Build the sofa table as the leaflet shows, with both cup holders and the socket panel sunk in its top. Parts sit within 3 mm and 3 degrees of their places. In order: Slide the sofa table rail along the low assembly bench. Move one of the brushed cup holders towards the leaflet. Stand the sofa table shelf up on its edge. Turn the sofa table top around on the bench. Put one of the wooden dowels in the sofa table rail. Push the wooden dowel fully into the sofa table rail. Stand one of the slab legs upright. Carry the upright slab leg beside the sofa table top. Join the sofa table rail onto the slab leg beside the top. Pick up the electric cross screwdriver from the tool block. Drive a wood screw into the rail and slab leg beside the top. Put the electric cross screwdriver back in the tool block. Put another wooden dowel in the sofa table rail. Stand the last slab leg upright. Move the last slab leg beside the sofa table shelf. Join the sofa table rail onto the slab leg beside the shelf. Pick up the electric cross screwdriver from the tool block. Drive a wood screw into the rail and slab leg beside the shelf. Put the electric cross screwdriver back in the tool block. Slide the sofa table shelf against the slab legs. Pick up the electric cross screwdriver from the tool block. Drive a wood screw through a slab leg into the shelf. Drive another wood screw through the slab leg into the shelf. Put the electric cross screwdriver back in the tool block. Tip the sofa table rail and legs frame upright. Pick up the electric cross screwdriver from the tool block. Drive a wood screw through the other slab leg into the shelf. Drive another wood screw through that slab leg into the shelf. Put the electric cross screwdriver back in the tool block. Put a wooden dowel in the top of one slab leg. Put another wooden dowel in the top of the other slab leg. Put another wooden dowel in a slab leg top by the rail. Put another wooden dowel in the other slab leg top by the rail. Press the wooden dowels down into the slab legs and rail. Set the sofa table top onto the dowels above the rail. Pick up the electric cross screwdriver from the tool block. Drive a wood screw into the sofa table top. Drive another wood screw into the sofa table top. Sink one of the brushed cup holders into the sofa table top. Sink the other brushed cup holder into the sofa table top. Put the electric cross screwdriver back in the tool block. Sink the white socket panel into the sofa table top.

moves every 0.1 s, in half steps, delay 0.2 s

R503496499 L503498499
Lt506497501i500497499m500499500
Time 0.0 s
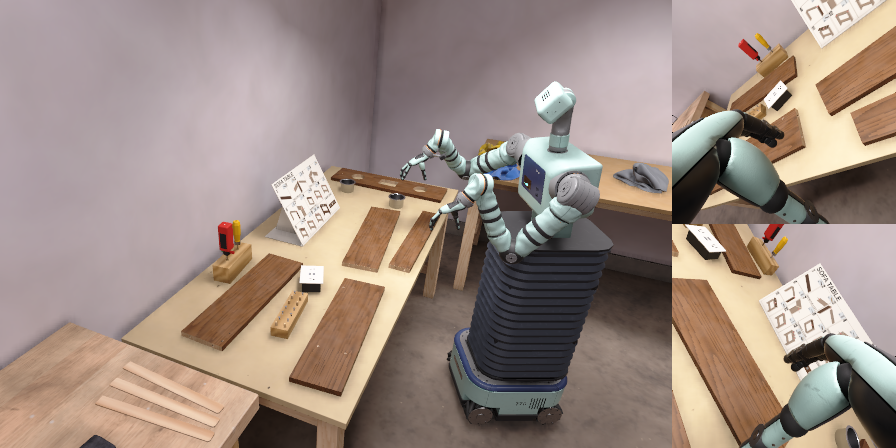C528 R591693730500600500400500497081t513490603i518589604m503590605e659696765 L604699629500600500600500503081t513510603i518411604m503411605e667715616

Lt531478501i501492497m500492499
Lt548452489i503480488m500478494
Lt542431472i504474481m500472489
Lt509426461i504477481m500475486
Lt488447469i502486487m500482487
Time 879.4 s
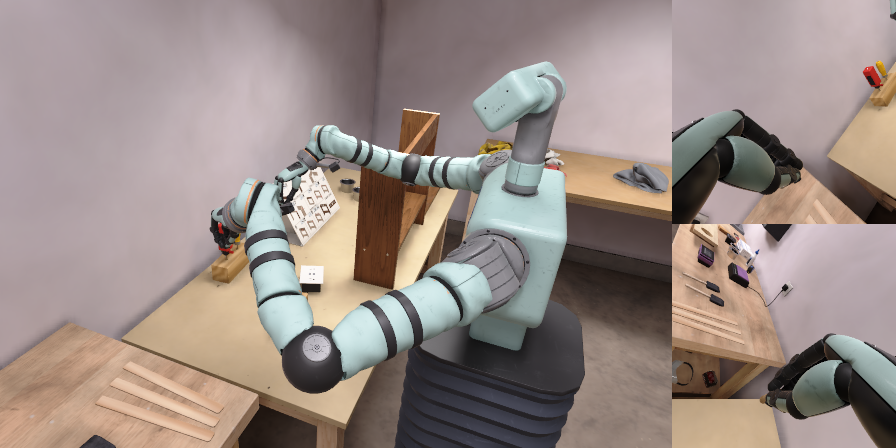C528 R467633539485598488412481457000t513535604i517545605m503546605e558623575 L445620462488597523572524435000t511464604i519458605m503458605e493615373

R519420479501506503500 L540452584499530504500
R522424478501506503500 L541454581496530505500
R521428480501506504500 L543456575496528507500
R518438483501504504500 L539460563496524507500
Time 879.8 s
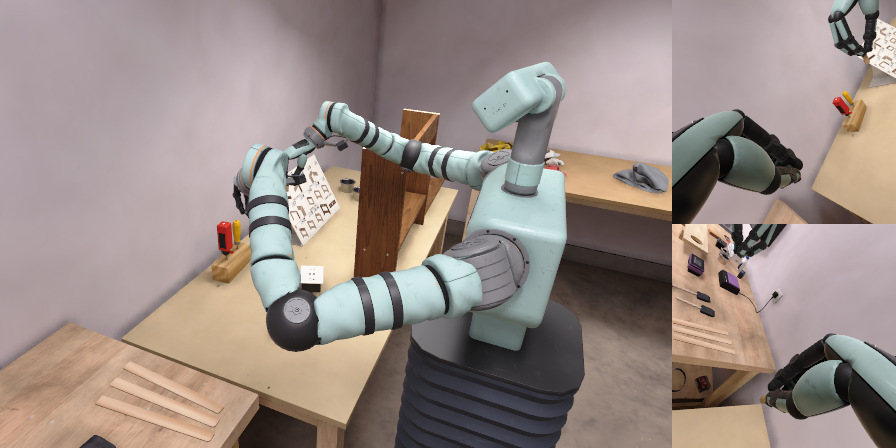C528 R471616534483598489410480460000t513535604i517545605m503546605e557613577 L453610482492597523555524420000t511464604i519458605m503458605e486611389

R517448487501504503500 L532468550496522505500
R512462489 L524478535499516504500t501496499
R509476492 L516484522499508502500
L508490509499504502500
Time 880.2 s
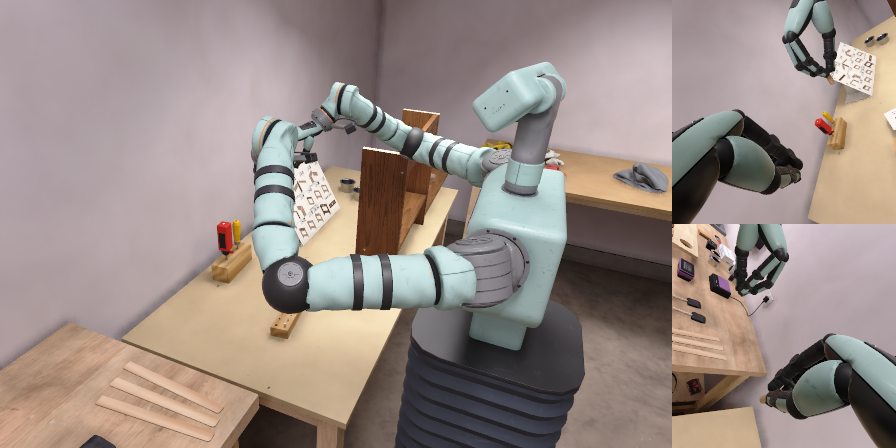C528 R474604530480598491410478463000t513535604i517545605m503546605e557604578 L460603495492597521539522411000t511464604i519458605m503458605e482605402

R503494497499502502500 Lt501497499
hold
R503498499500500500500
R503498499
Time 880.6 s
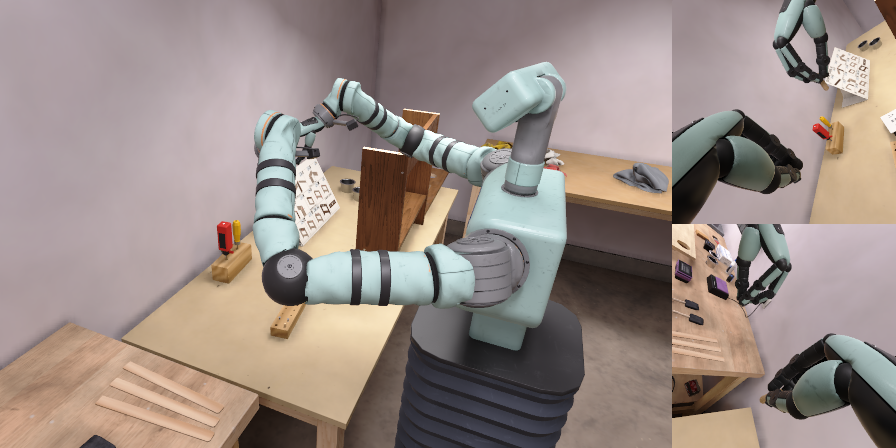C528 R475602530480597491409478464000t513535604i517545605m503546605e557602578 L461602497492597521536522409000t511464604i519458605m503458605e482603406

hold
B500496500
B499490500
B499485501
B498480501
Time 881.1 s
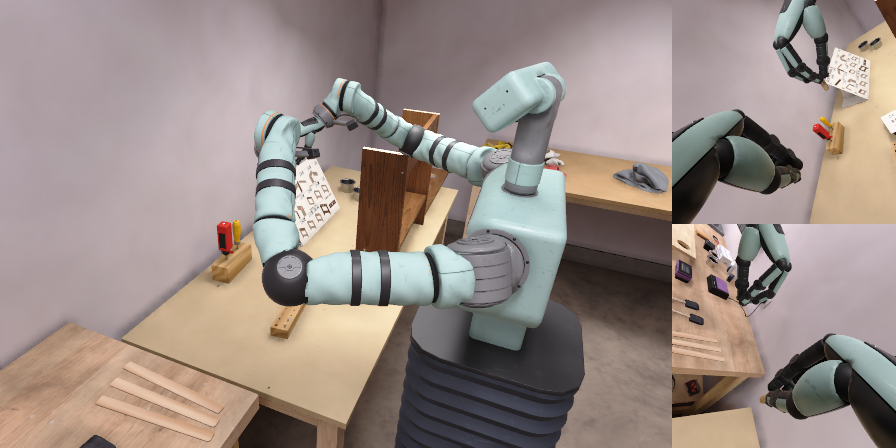C528 R475602530480598491409478464000t513535604i517545605m503546605e557602578 L461602497492597521536523409000t511464604i519458605m503458605e482604406

B498475500
B498469500
B497464501
B496460501
